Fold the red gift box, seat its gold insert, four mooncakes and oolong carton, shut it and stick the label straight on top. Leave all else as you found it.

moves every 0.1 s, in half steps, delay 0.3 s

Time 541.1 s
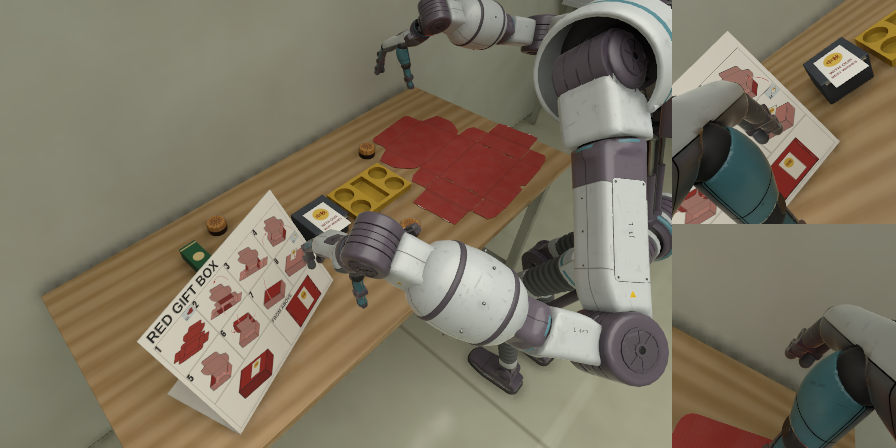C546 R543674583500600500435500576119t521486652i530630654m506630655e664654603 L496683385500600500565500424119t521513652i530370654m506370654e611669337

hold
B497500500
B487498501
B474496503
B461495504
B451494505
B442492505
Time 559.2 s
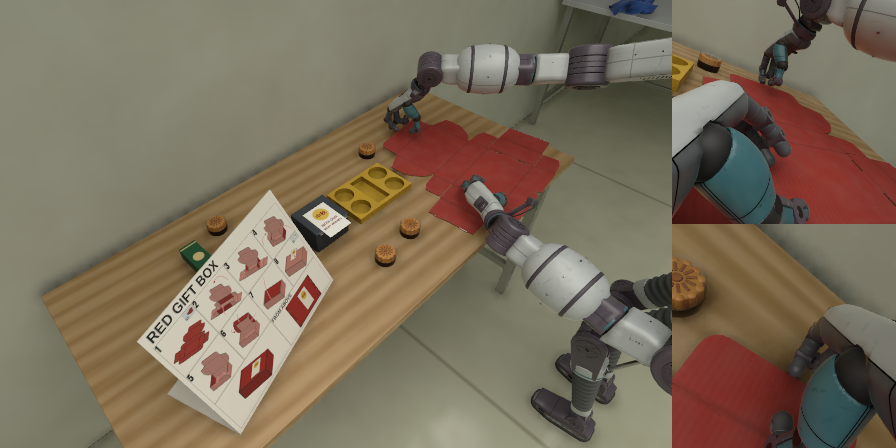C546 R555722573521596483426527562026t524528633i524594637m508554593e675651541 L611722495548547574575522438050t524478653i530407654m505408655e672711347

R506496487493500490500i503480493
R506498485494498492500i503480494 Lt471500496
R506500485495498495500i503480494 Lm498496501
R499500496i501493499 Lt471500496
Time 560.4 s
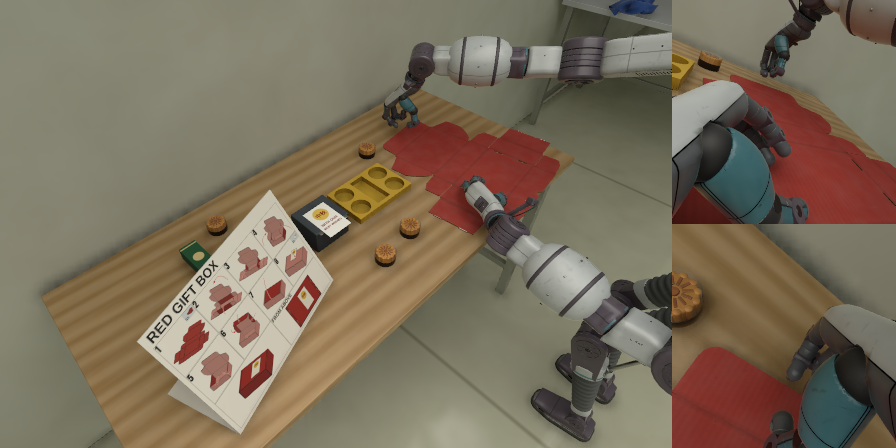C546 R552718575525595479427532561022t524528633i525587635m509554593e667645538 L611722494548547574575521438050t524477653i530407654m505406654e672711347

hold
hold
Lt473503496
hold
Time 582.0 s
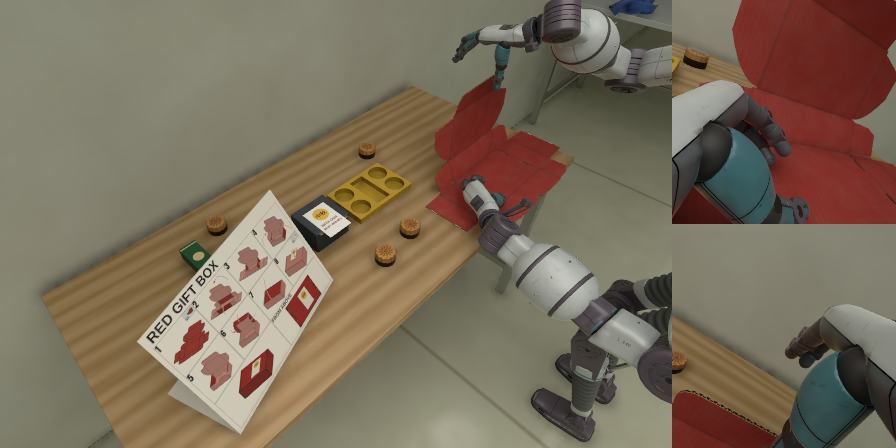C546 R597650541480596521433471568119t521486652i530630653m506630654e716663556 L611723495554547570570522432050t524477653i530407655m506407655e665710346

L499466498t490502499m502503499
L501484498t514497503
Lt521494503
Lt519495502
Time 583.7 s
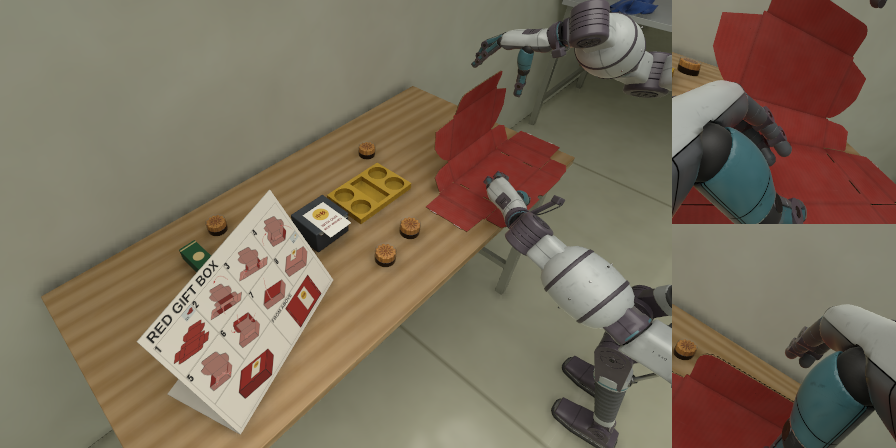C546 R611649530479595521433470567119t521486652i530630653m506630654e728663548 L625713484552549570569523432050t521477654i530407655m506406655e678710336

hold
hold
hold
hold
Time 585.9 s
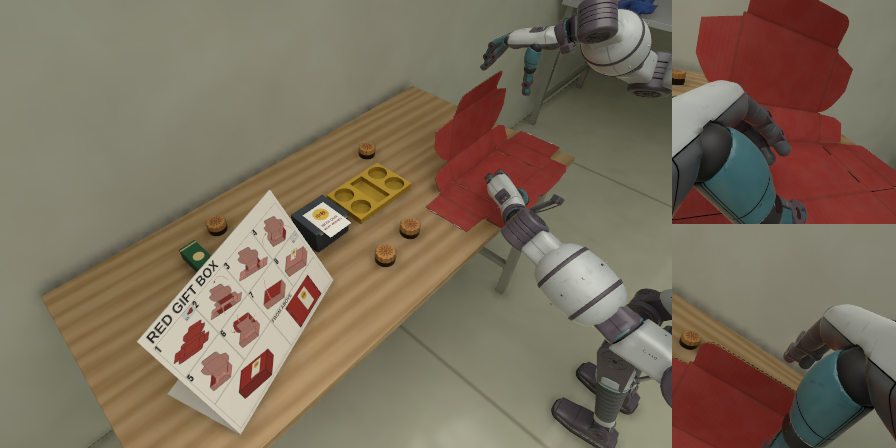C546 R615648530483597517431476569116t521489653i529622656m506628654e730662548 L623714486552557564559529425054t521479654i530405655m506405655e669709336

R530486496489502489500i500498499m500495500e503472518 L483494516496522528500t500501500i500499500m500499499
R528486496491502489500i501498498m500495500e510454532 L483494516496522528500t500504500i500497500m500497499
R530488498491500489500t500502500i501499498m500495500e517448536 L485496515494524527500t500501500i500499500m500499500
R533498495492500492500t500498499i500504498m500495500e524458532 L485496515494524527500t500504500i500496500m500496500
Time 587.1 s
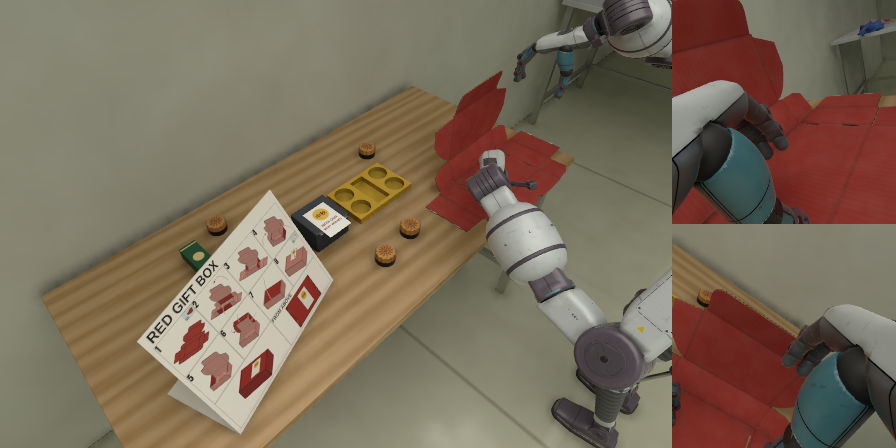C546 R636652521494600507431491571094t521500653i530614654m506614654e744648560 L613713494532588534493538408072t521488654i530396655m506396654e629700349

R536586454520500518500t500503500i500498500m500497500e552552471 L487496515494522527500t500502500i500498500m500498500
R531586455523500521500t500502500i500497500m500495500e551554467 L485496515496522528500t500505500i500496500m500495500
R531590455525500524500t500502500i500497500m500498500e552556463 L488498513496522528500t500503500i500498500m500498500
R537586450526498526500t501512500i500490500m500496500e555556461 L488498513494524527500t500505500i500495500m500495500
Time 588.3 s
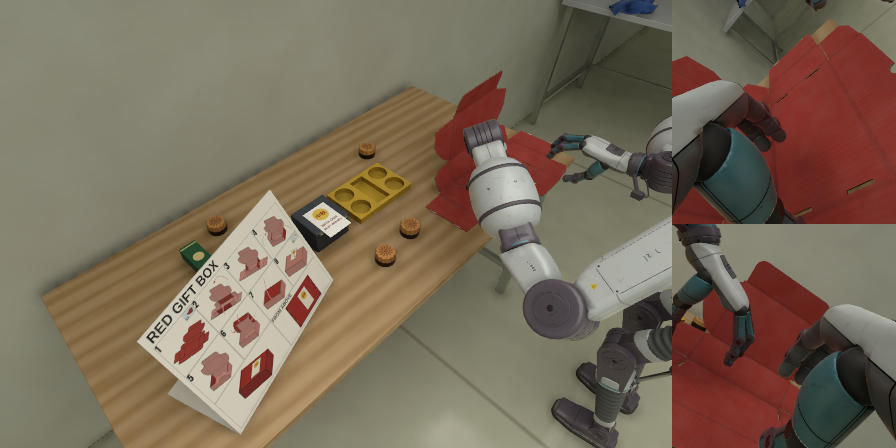C546 R658705492452571550450430551063t522516654i530599655m506602654e776681537 L602712502485597520434505425102t521503654i530381655m506381655e605686368

hold
hold
hold
R502498501
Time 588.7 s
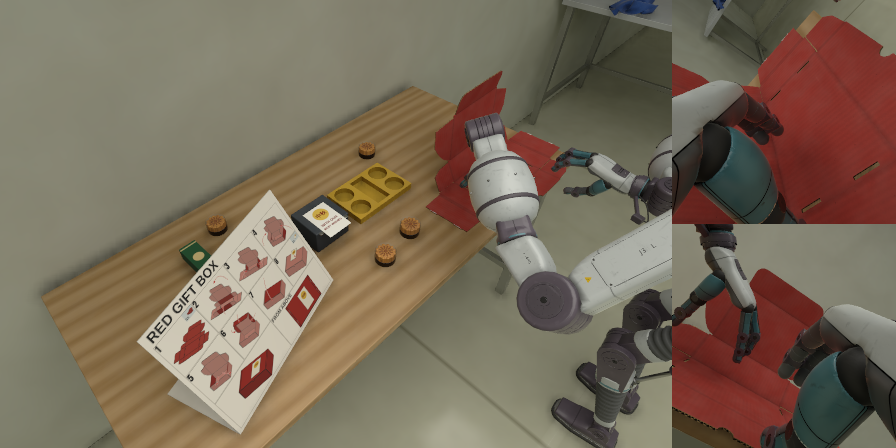C546 R660709490448567553454426548061t522518653i530598655m506599654e776683535 L601711503481596520431502428119t521513652i530370654m505370655e604686368

R504496499 L502498501
hold
R502498499
hold
hold
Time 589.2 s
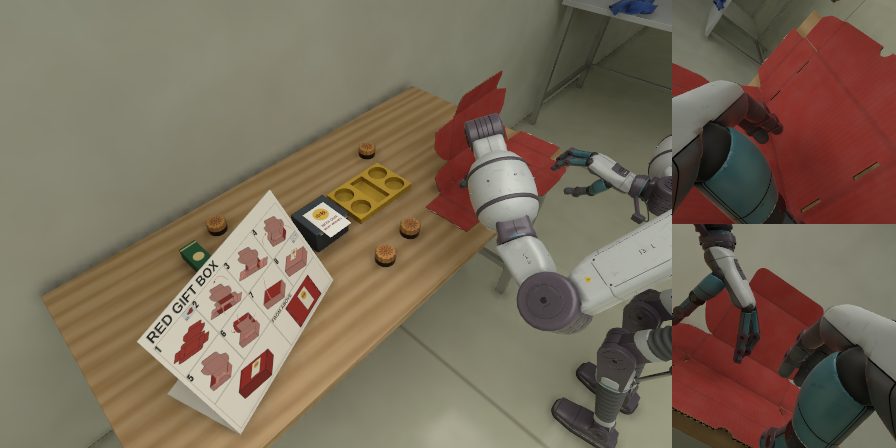C546 R660709490448567553454426548061t522517653i530598655m506598654e777682536 L602711503481596520431502428119t521514652i530370653m505370655e604686369

L496528499
L492554498500502500500
L495560496
L496546499
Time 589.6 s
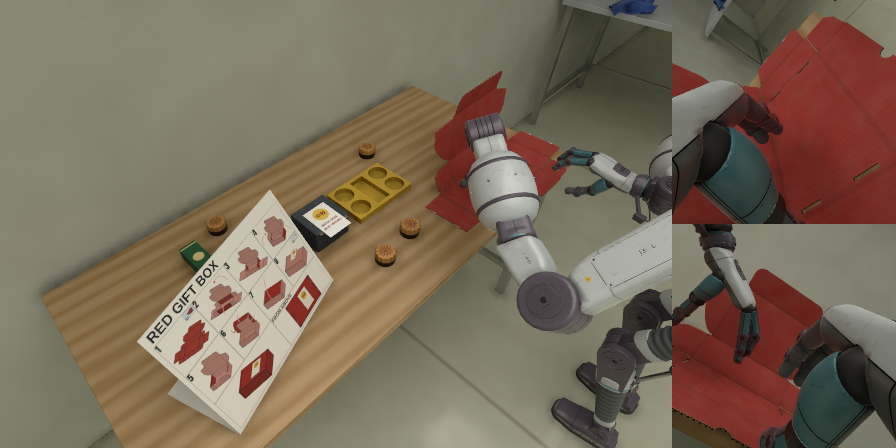C546 R660708490448567553454426548061t522517653i530598655m506598654e777682535 L601713503481596520431502428119t521514652i530370653m505370655e604686368

L500538500
L502536501
L502522501
hold
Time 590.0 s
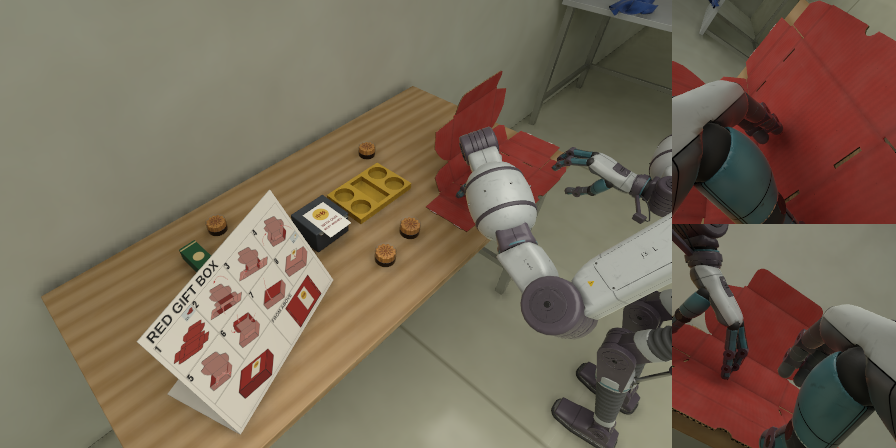C546 R660708490448567553454426548061t522517653i530598655m506598654e777682535 L601723503482596520430502429119t521514652i530370653m505370655e607688367

Lt502499501
hold
R495506503 Lt503498501i502500500
R488532513 Lt504498501
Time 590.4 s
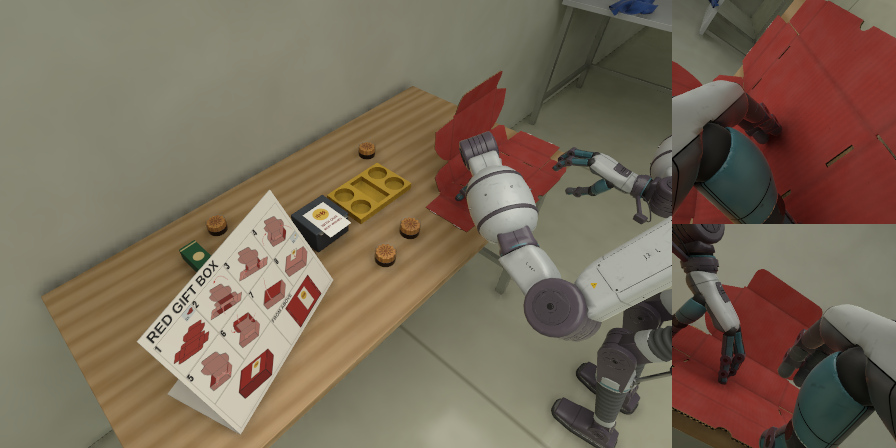C546 R661708490448567553454426548061t522517653i530598655m506598654e777682535 L601724503482596521430503429119t519515651i529370653m505370655e607689367

R479560523e494504498
R473568528e490502499 Lt505498501i503501500
R473556530e487502501 Lt505497501
R473538528500500500500e491498502
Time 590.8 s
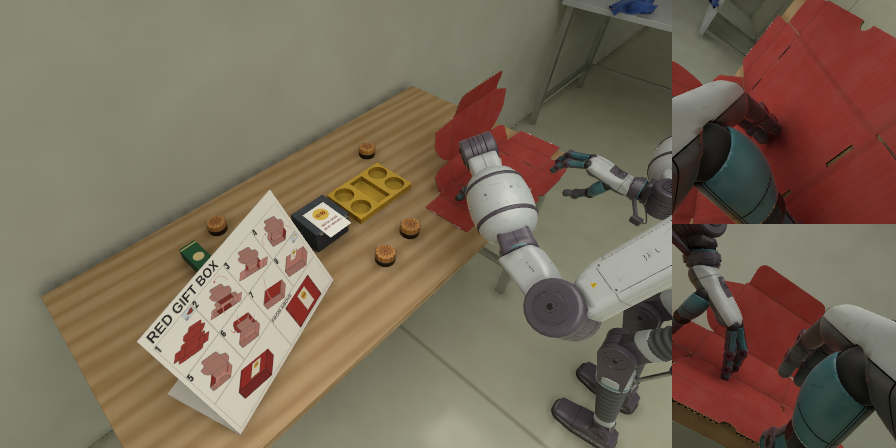C546 R659715492448567553454426548061t522517653i530598655m506598654e776683535 L601724503482596521430502429119t520515651i529370653m505370655e607689367

R476524526e491498504
R474508526e490494507 Lt505496502i502503501
R476502525e491494510 Li502505502
R485498517e494494507 Lt505495502i502508503
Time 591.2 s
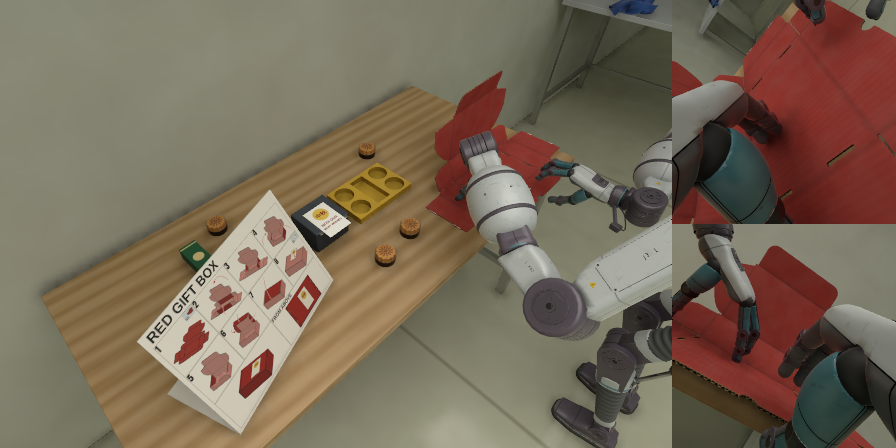C546 R654723497448566554454425548061t522517653i530598655m506598654e775683535 L601724503482596521430502429119t520515651i530369653m505370655e607689367

R494500507 Lt505495502i502509503
Lt506495502i502510503
Lt505494502i502511503
Li502512503
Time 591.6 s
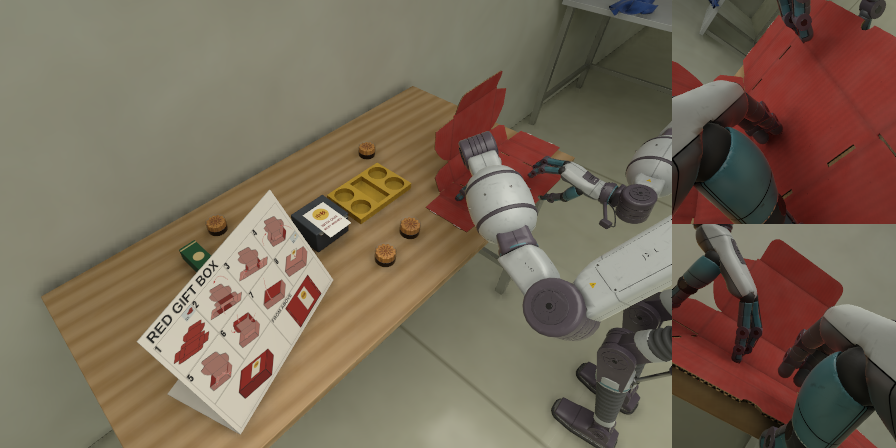C546 R650724501448567554454425548061t522517653i530598655m506598654e773682537 L601724503482596521430503429119t521515651i530371653m505370655e607689367

Lt505493502i502513503
hold
R498502501 Li502514504
Lt506491503i501515504
Li501516504
R498500501 Lt506490503
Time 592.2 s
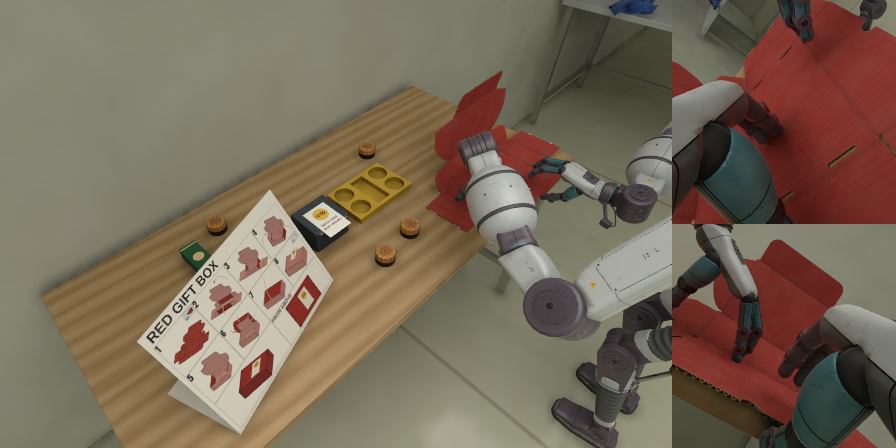C546 R650724501448567554454425548061t522517653i530598655m506598654e773682537 L601724503482596522430503429119t521516651i530372654m505370655e607689367

hold
Lt506489503
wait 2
Lt505489503
hold
Lt505490502
Lt505491502
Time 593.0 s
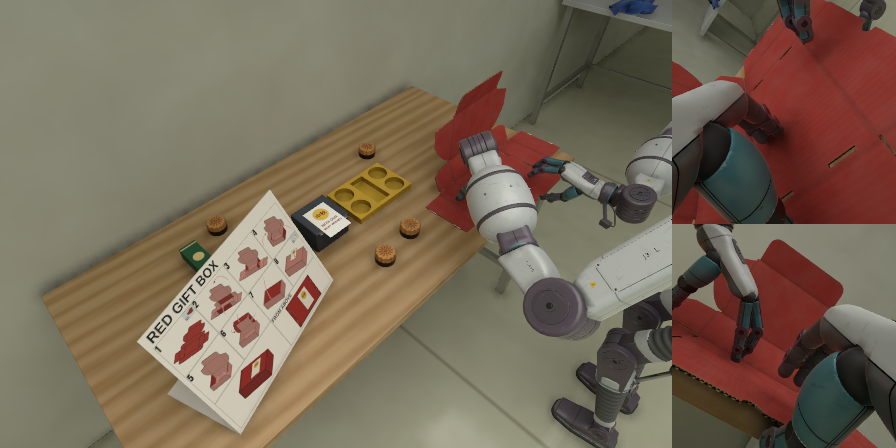C546 R650724501448567554454425548061t522517653i530598655m506598654e773682537 L601724503482596521430503429119t522515651i530373654m505370655e607689367

R498498501 Lt505493502
R498490501 Lt505494501
R499480502
R498472501 Lt504494501
R495462505499500498500
R489452511495500495500e493482519
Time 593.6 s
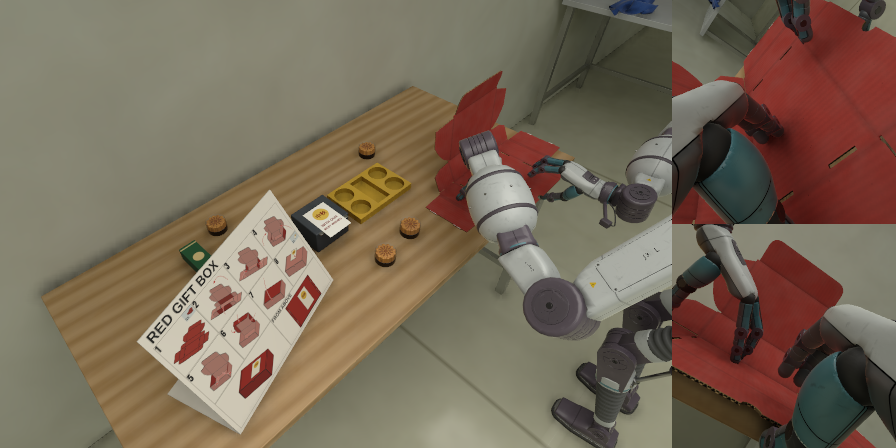C546 R650723501448567554454425548061t522517653i530598655m506598654e773682537 L601724503482596522430503429119t522515651i530374655m505370655e607689367

R482448520492500492500e487474525
R474448526489500489500t499505499e484472527
R468456533485500485500t499507499e482472526
R462464539485500485500t499509499e478470527
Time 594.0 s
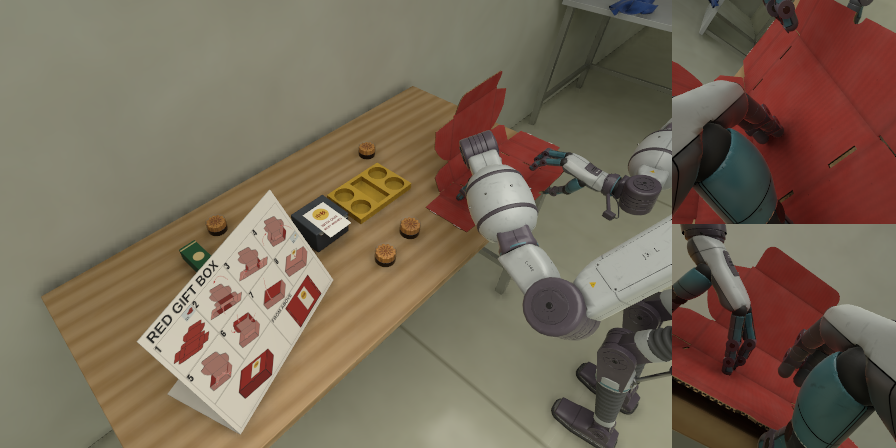C546 R649714502450569552452428550065t522513654i530598655m506598654e772679540 L601724503482596521430502429119t522513651i530374655m505370655e607689367

R456476544485500485500t499510499e476470525
R453486547485500487500t499510500e477470523
R453498547485500487500t500510500e478474521
R455508548489500489500t501510500e479480517 Li502513503
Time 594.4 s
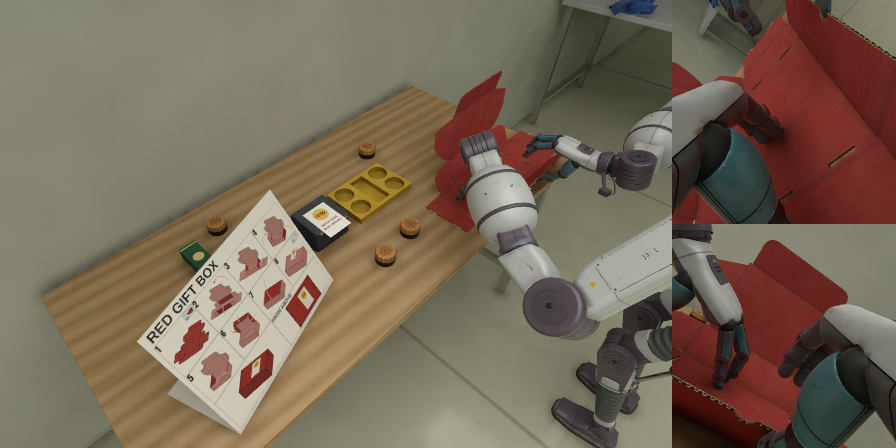C546 R643706508457578545446437556065t521513653i530598655m506598654e768673545 L601724503481596521430502428119t522513651i529374655m505370655e607689367

R464512538492500492500e482486512
R479508521t501508499
R506500493503500503500t501508499 Li503512502
R538492461511500511500
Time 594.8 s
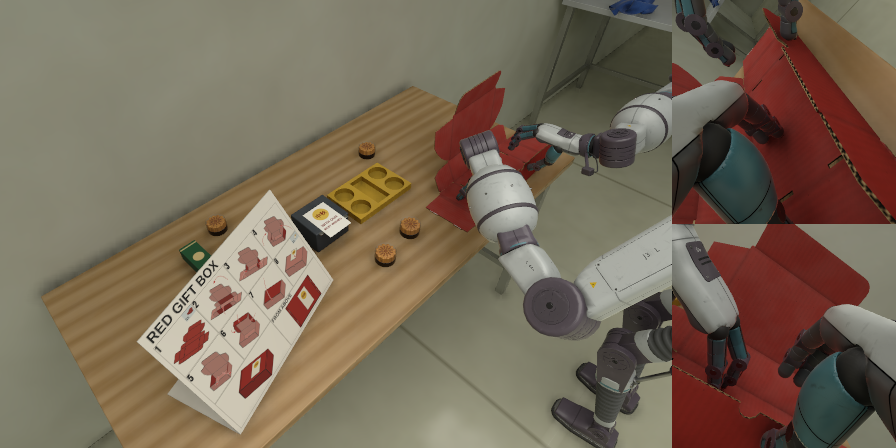C546 R635706517464585538441448561061t521517653i530598655m506598654e764668549 L601724503481596521430502428119t522514651i529375655m505370655e607689367

R544492454511500511500e523520484
R527496472t501503500 Lt503495501i502513503
R504500495503500503500t500501501
Rt500500501
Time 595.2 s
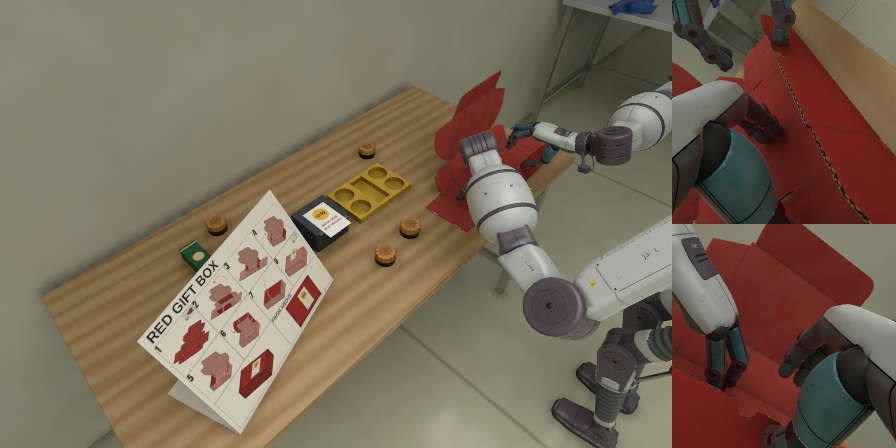C546 R638705513461583540443444560056t521522653i530598655m506598654e767671547 L601724503482596521430503428119t522514651i530374654m505370655e607689367

Rt500499500
Rt501498500
Rt501498500
Rt501498500
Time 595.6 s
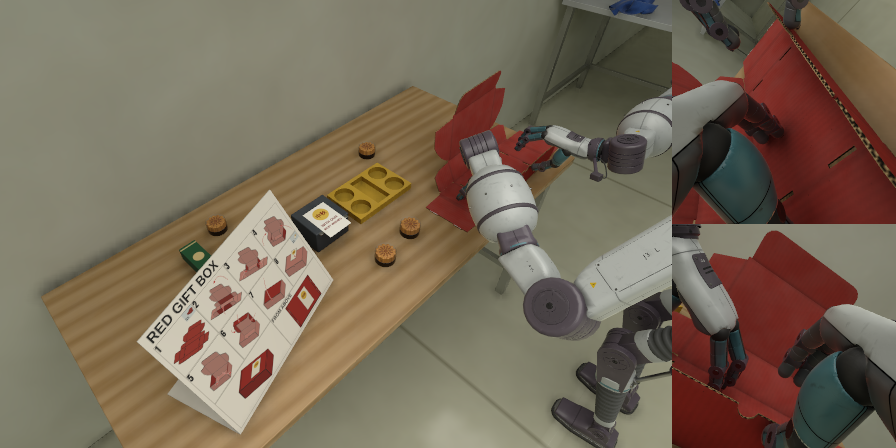C546 R640704511459581542444441558056t521522653i530598655m506598654e767671547 L601724503482596521430503428119t522513651i530375655m505370655e607689367

Rt500498500
hold
Rt500499500
hold
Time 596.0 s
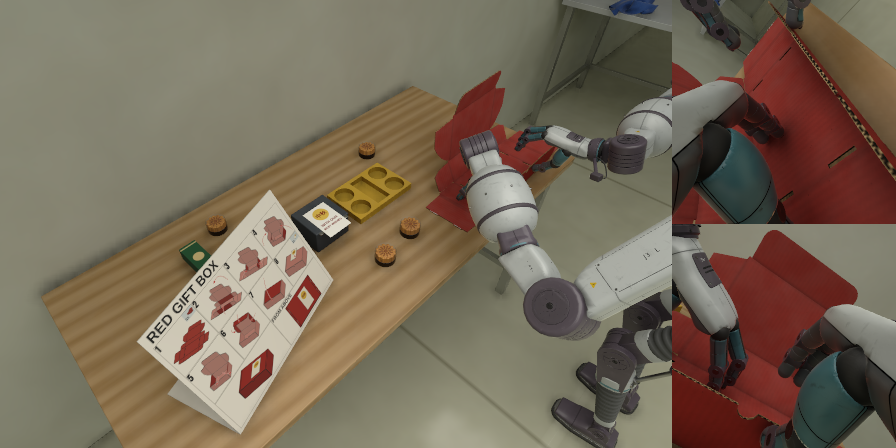C546 R640704511459581542444441558059t522519653i530598655m506598654e767671547 L601724503482596521430503428119t522513651i530375655m505370655e607689367

Li503513503
hold
hold
hold
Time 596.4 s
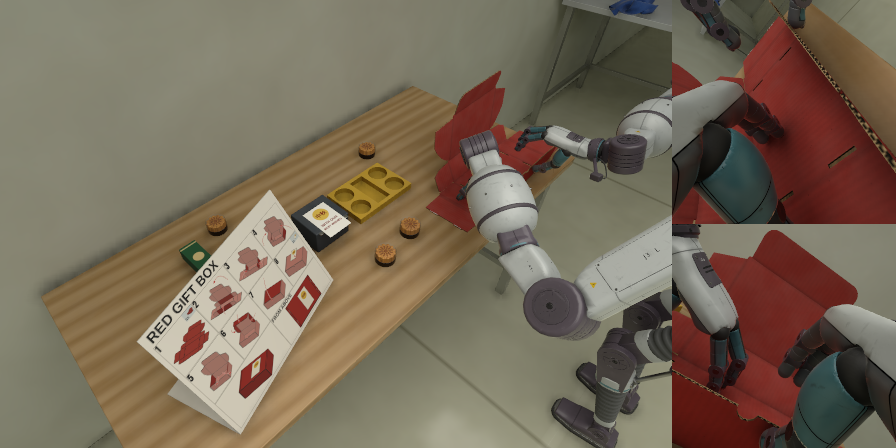C546 R640705511459581542444441558061t522517653i530598655m506598654e767671547 L601724503482596521430503428119t522513651i530375655m505370655e607689367

Lt503495501
hold
hold
Rt500501500 Li502513503
hold
Lt502495501
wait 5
Lt503495501
Rt499502501
hold
hold
Rt500502500
Rt500502499
Li501512502
Lt504496501
hold
Rt500501500 Li502513503
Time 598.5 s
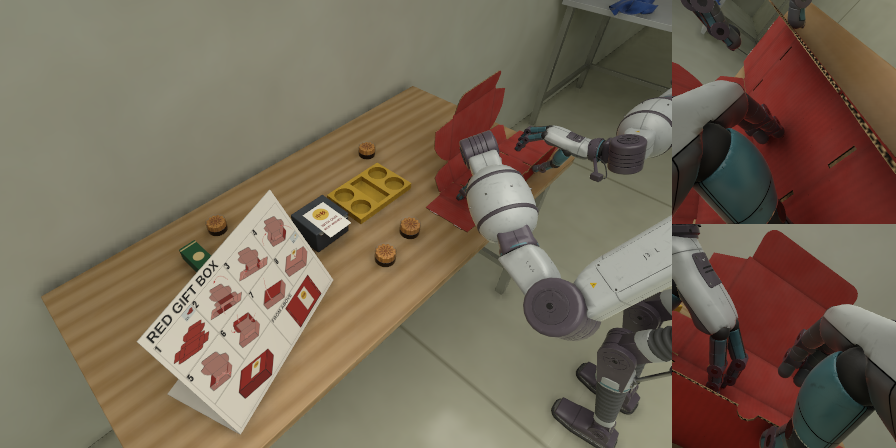C546 R640704511459581542444441558060t521518654i530598655m506598654e767671547 L601724503482596521431503428119t522513651i530375655m505370655e607689367

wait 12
Rt501501500
hold
hold
hold
hold
hold
hold
Rt500502500
hold
hold
hold
hold
hold
hold
hold
Rt499501500
hold
hold
hold
Rt500502499
hold
Li503512503
hold
hold
Rt500501501
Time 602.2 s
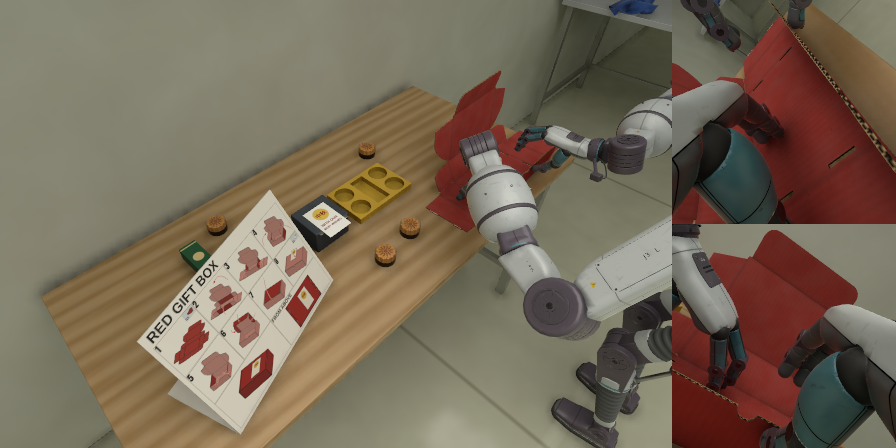C546 R640705511459581542444441558061t521517653i530598655m506598654e767671547 L601724503482596521430503428119t522514651i530375655m505370655e607689367

hold
Li502511502
Ri500499500
R500506506491500495500t500502500 Li502510502
R506508514478498490500t501507499i500496499m500498499
R509510519468496487500 Li502511502
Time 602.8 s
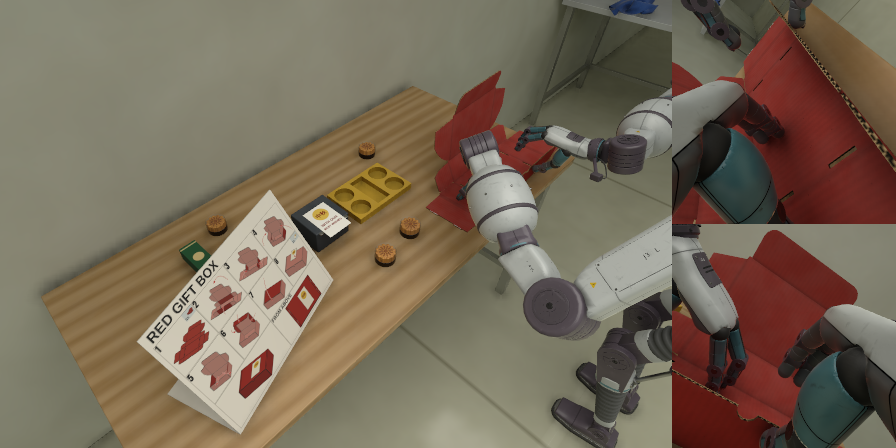C546 R640704511459581542444441558061t521517653i530598655m506598654e767671547 L601724503482596521430503428119t522514651i530375655m505370655e607689367

R511510520465494486500i500496500m500498500e532458526
R511512520465494486500t499505500i500497500m500498500e532454528 Li502512503
R511510520465494486500t499505500i500497500m500497500e530454525 Li502513503
R511512520463496485500t499507500i500496500m500496500e531458523
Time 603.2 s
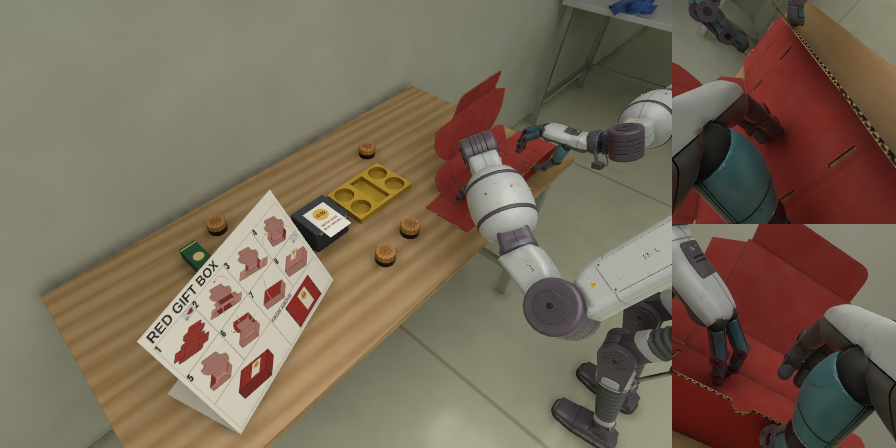C546 R642706513464589528439455566054t522521653i530594654m506597654e771668549 L601724503482596521430503428119t522514651i530375655m505370655e607689367

R511512522463496485500t500507499i500496500m500496500e529456523
R509512519465494486500t500508499i500495500m500496500
R510510517470494487500t500509499i500494499m500496500
R507508512476496491500t500509499i500494499m500496500
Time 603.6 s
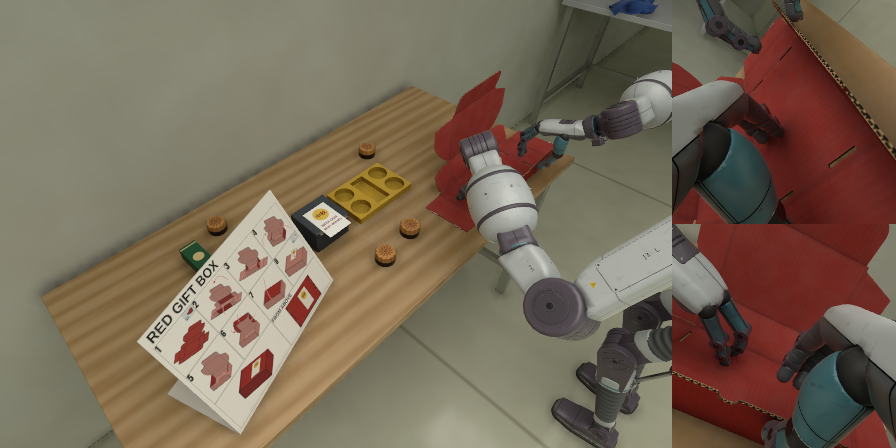C546 R645709515473596504434479572045t522526653i530590654m506593654e777660554 L601724503482596521430503428119t522514651i530375655m505370655e607689367

R504508507483498493500t500509498i500494499m500495499
R503506503t499509498i500495499m500495499
R502506501t499509498i500495499m500495499
R502506501t499509498i500495499m500496500
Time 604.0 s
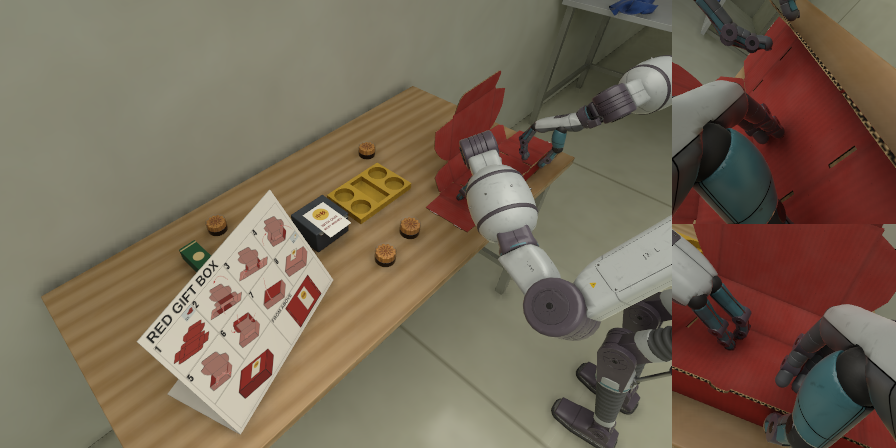C546 R647711517480597484430498572032t523533652i530583653m506588654e781653557 L601724503482596521430503428119t522514651i530375655m505370655e607689367

R502506501t500509498i500495499m500496500 Li501512503
R502506499t500509498i500495499m500496500
R502506499t500509498i500496499m500496499
R501506498t499508498i500495499m500496499
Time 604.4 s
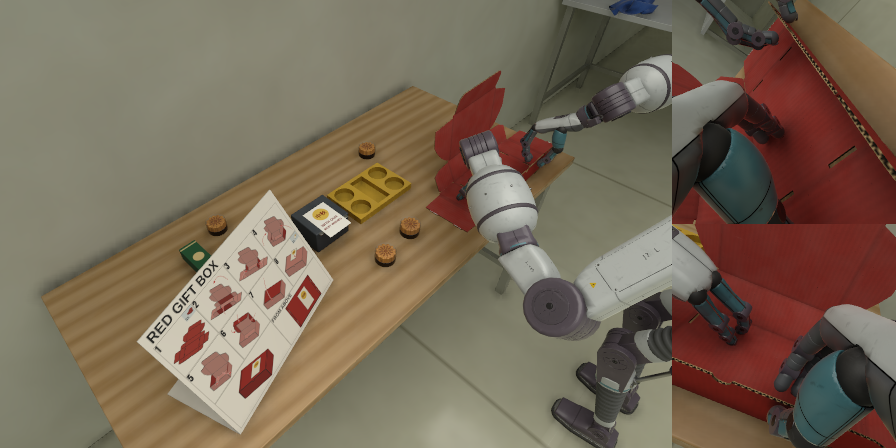C546 R648712516481597482430500572018t523541651i530577652m506582653e782652557 L601724503482596521430503428119t522514651i530375655m505370655e607689367

R501506498t499508498i500495500m500496500 Li502511502
Rt499508498i500496500m500497500 Li502510502
Rt500508498i500495499m500496500 Li502509502
Rt500510497i500493498m500496499
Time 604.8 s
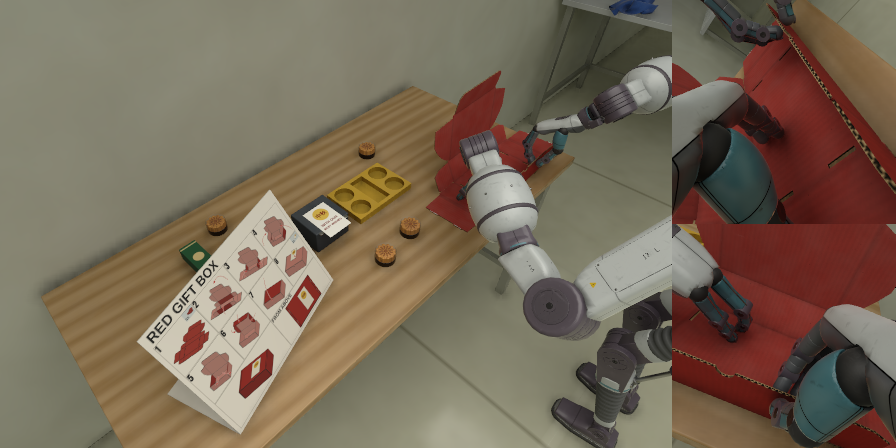C546 R649712515481597482430499572005t524549649i530571651m506577652e783653556 L601724503482596521430503428119t522514651i529376655m505370655e607689367

R499506502t500511497i500492498m500496499
Rt500512496i500491497m500496499 Li502510502
Rt501513495i500489496m500496499
Rt501515495i499488496m500496499 Lt504496501
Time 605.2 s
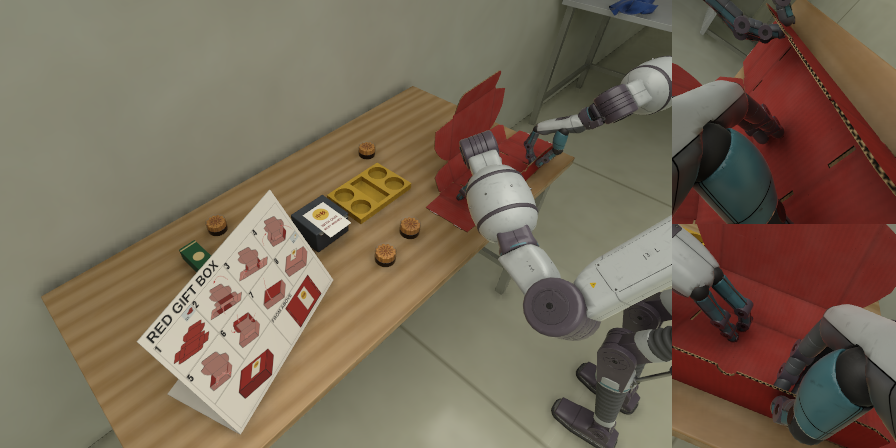C546 R649712515481597482430499572000t523551649i530570652m506572652e783653556 L601724503482596521430503428119t522513651i529375655m505370655e607689367

Rt501516494i499487495m500496499
Rt501517493i499486495m500495499 Li502511503
Rt501519492i500485494m500494498 Li502512503
Rt501520492i500484494
hold
Rt501522491i499483493m501494498
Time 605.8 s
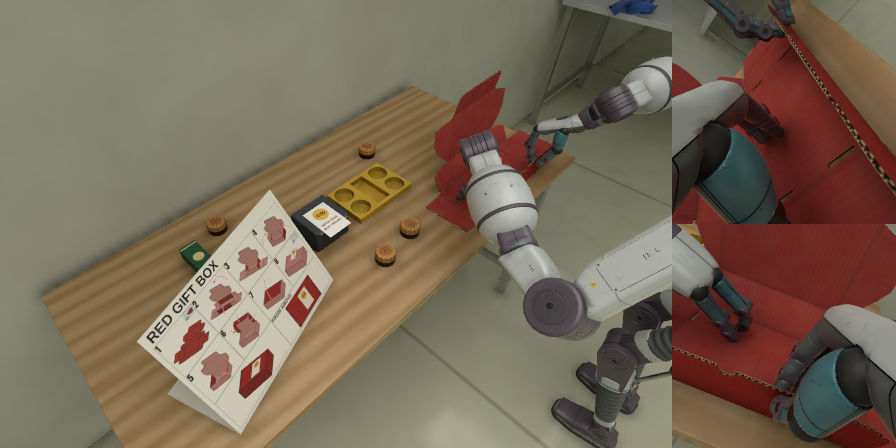C546 R649712515481597483430499572000t524551650i530569653m506570652e783653556 L601724503482596521430503428119t522513651i529376655m505370655e607689367

Rt502524490i499482493m501493498
Rt502524489i499481492m501492497 Li502511502
hold
Rt502525488 Li503510502
hold
R498510499 Li503511503
R499516498 Li502512503
R501522496
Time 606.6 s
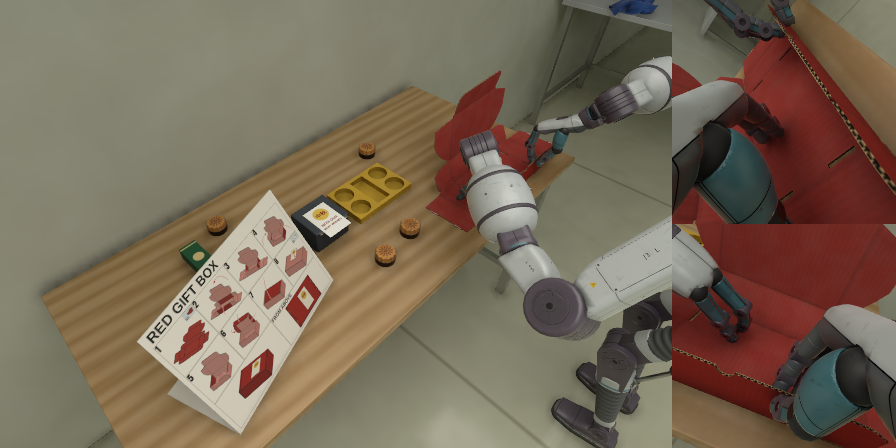C546 R649712515481597483430499572000t524551651i531568653m507569653e783653556 L601724503482596521430503428119t522513651i530375655m505370655e607689367

R503528497
R503532497
R501532496 Li502511502
hold
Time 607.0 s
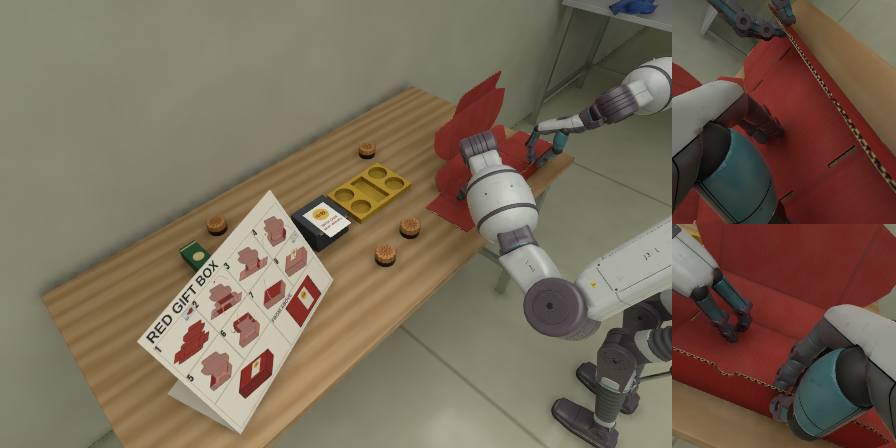C546 R650712515480597483430498572000t524552650i531568653m507569653e784653556 L601724503482596521430503428119t522513651i530376655m505370655e607689367

Li503510502
R498532499
Li503511503
hold
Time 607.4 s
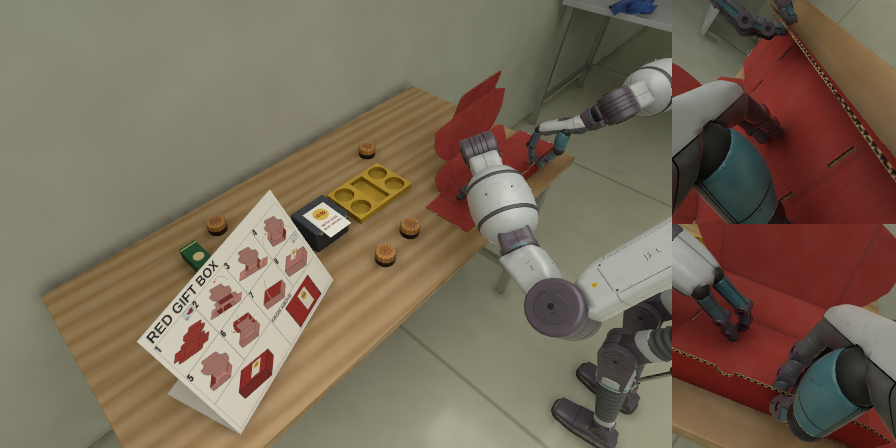C546 R650712515480596483430498572000t524551650i531568653m507569652e784653556 L601724503482596522430503428119t521513651i529376655m505370655e607689367

Li503512503
Li503511502
hold
Li503510502
hold
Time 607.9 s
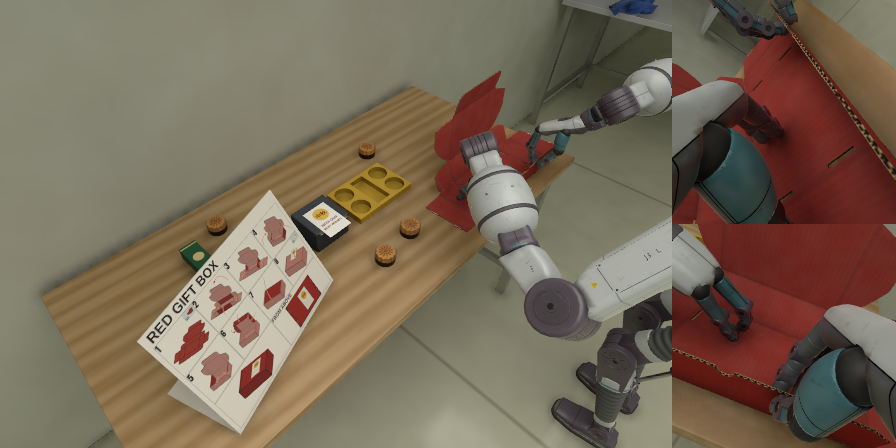C546 R650712515480596483430498572000t524551650i531568653m507569652e784653556 L601724503481596522430503428119t521513651i529376655m505370655e607689367

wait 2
R495532503
R492532506 Li503511503
Li503512503
hold
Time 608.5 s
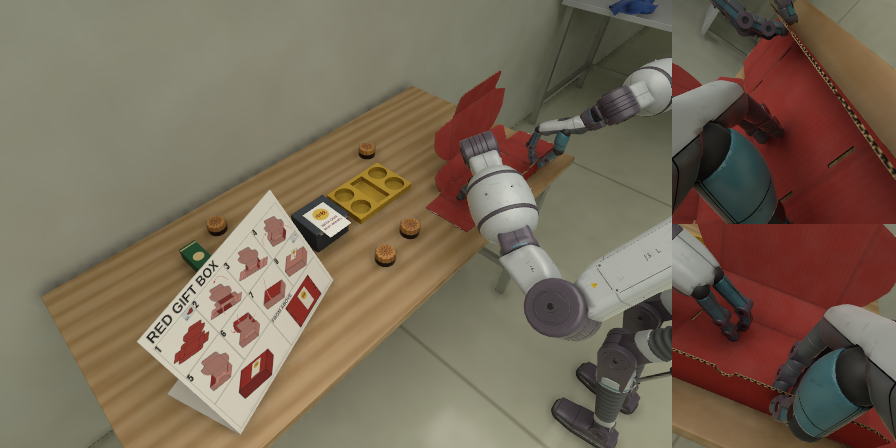C546 R650712515480596483430498572000t524551650i531567653m507569652e784653556 L601724503482596522430503428119t521513651i529376655m505370655e607689367

Li503511502
hold
Li503510502
hold
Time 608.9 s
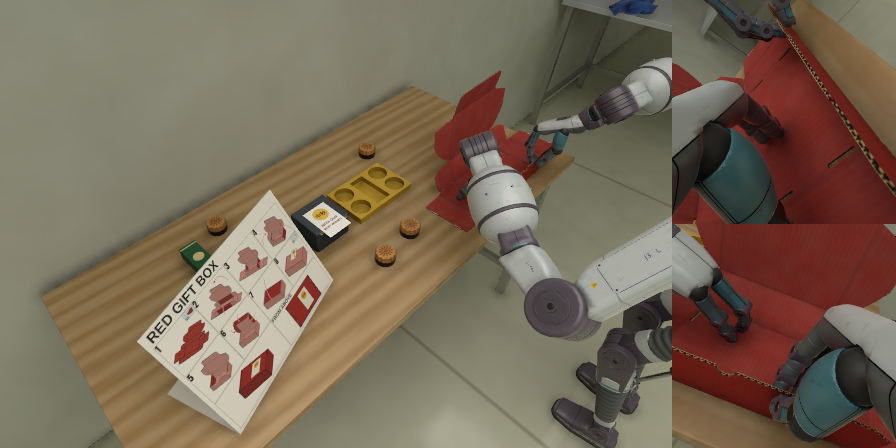C546 R649712515480596483430498572000t524551650i531568653m507569652e784653556 L601724503482596522430503428119t521513651i530376655m505370655e607689367

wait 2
Li503511502
hold
L498520499
L497496497496498499500i503512503
L493464496497494495500t504491503i502517504m500506500e494494500
L487452494498488491500t501495502i501511502m500503500e494494498
L483458493498482485500t497499502i498494499m500505500
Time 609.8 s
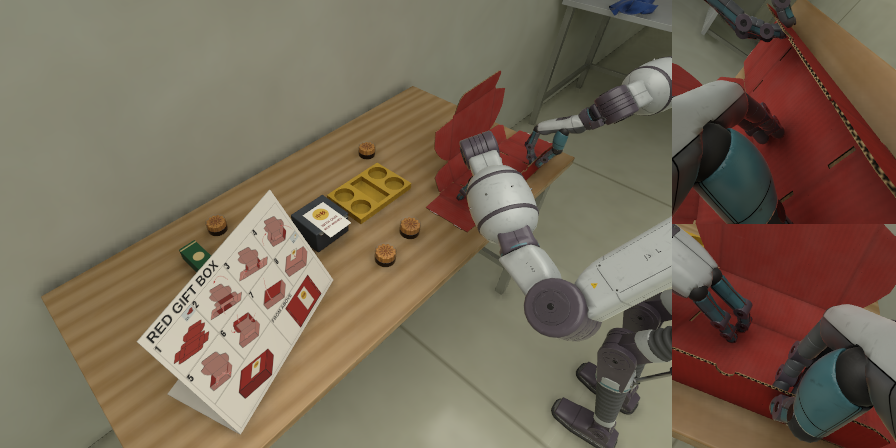C546 R649712516480596483430498572000t524551650i531568653m507569652e784653556 L601723503482596521431503428116t524511651i531380656m505370655e607689367

L482480489497478481500t496502500i498486497m500502500
L479488488500474477500t497499500i498488497m500501500
L479496486500474477500i499496498m500503500
L479496486500474477500t500495501i500499500m500502500
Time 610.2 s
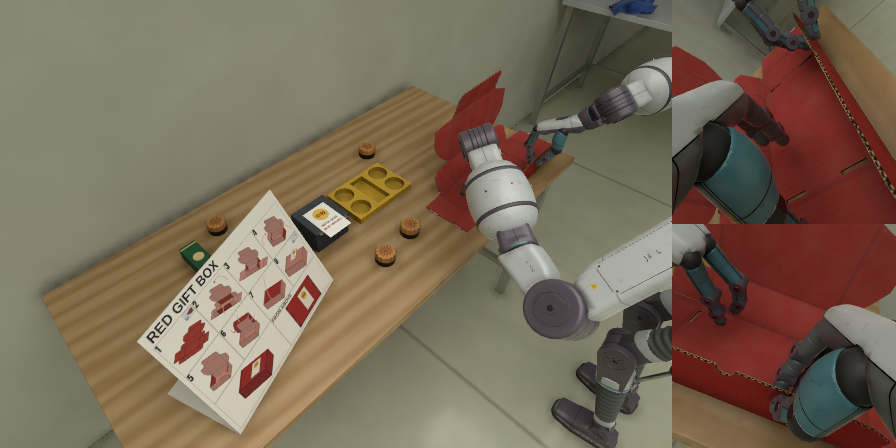C546 R649712516480596483430498572000t524551650i531568653m507569652e784653556 L599715501488597519438507422107t523508653i531385657m506375655e606688366

L479496486498474477500t500499500i500498499m500501500
L479496486498472477500t500497500i500502500m500502500
L479496486500472477500t500497499i500503499m500505500
L479496486500472477500i500504500
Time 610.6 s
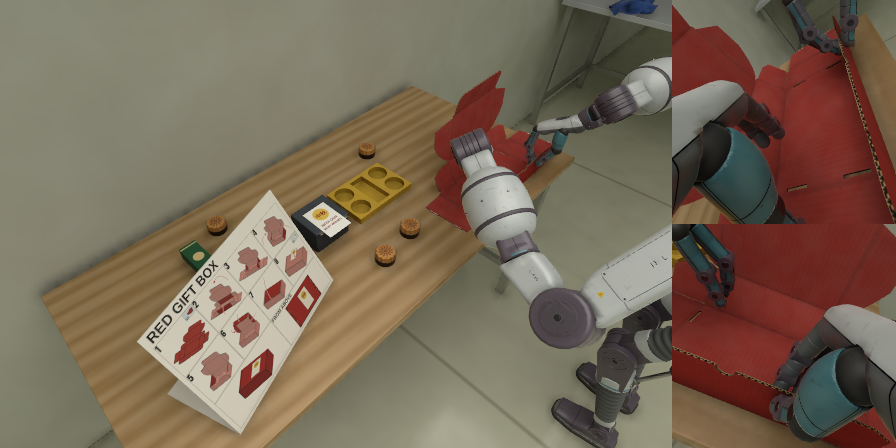C546 R649712516480596483430498572000t524551650i531568653m507569652e784653556 L595712497502598517458517411107t522504654i530377655m506377655e609689361

L479496486500474477500t500496500i500504500m500505500
L479496486500474477500t500496500i500505500m500505500
L479496486500472477500t500495500m500505500
L480498484498472477500t500496500i500504500m500505500
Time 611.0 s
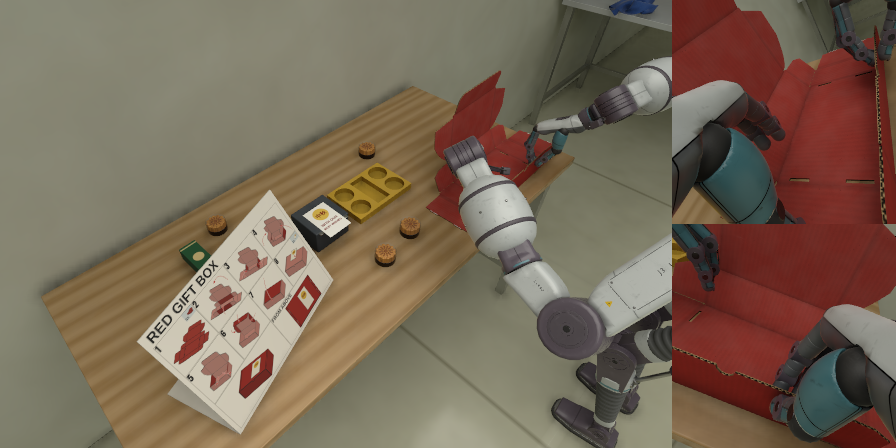C546 R649712516480596483430498572000t524551650i531568653m507569652e784653556 L593711494513597519477521405099t522501653i530381655m506382655e611690358

L480496484498474477500t500496500i500504500m500505500
L479496486500474477500t500496500i500504500m500505500
L479496486500472477500t500495500i500504500m500505500
L482498484498472477500i500504500m500504500
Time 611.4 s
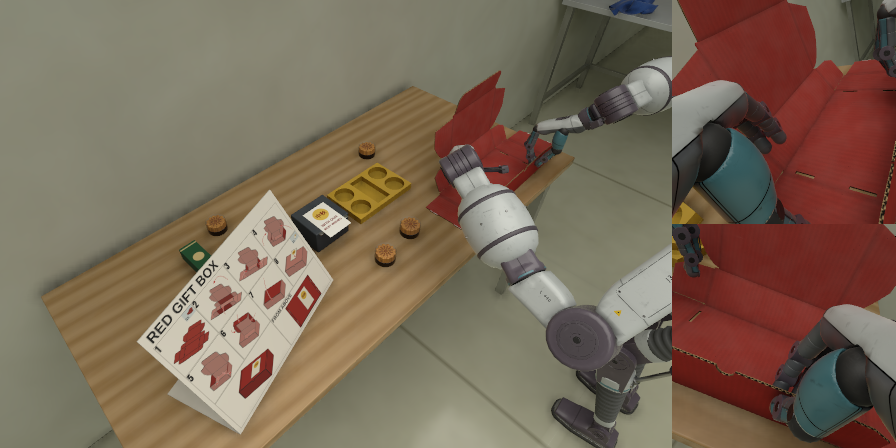C546 R649712516480596483430498572000t524551650i531568653m507569652e784653556 L589709491527594523503523403087t522495653i530387655m506389655e615692353

L480496484498474477500t500496500i500504500m500504500
L480498484500474477500t500496500i500504500m500504500
L480498484500472477500t500496500i500504500m500504500e527514487
L482498484500472477500t500496500i500504500m500504500e528514489
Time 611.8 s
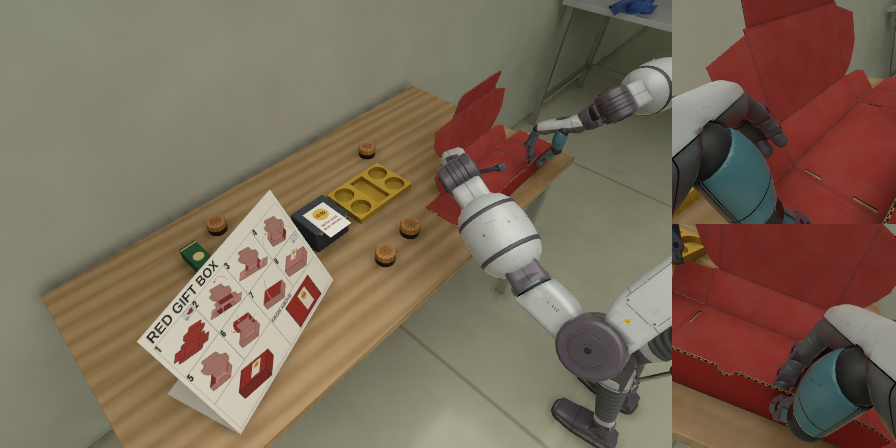C546 R649712516480596483430498572000t524551650i531568653m507569652e784653556 L586707488536589528522521405078t522491653i530392655m506394655e618693350

L481496486498474477500t500496500i500505500m500504500
L481496486498474477500t499496500i500505500m500504500
L482496484500472479500t499496500i500505500m500504500
L482498482500472479500t500496500i500505500m500504500
